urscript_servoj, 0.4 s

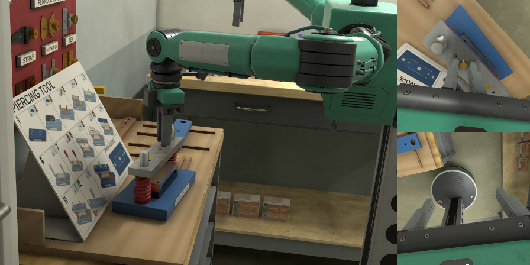R joints 119 51 -86 123 -59 101 -104, 409 -202 341, 0 1 -100, 0 -100 -1, 110. L joints 119 75 -120 111 -84 86 65, 500 449 145, -1 0 -100, -52 85 1, 18. Torso joints 615. Base. Camera 253 1670 566, 13 -94 -31, -99 -16 6
servoj([2.0853, 0.8942, -1.5018, 2.1542, -1.0379, 1.7651, -1.8159]) # right
rq_move(0) # right
servoj([2.0710, 1.3171, -2.0954, 1.9303, -1.4697, 1.4990, 1.1294]) # left
rq_move(213) # left
set_torso([0.615])
set_base([0.000, 0.000, 0.0000])

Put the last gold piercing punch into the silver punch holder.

servoj([2.0721, 1.3213, -2.0915, 1.9356, -1.4738, 1.4960, 1.1318]) # left
rq_move(247) # left
